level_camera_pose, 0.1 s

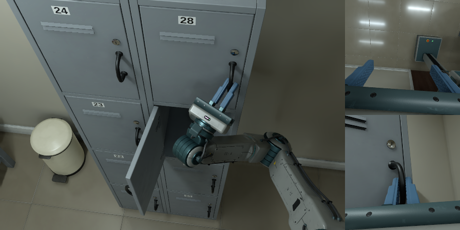R 122 858 571, 55 -47 69, 79 1 -62, 12. L -41 743 -559, 0 100 0, 14 0 99, 110. Camera 1477, -3 87 49, 100 4 0
R531715393555453569579501438012 L490686110500600500514500599110

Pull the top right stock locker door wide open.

R529715389555453569578500438000
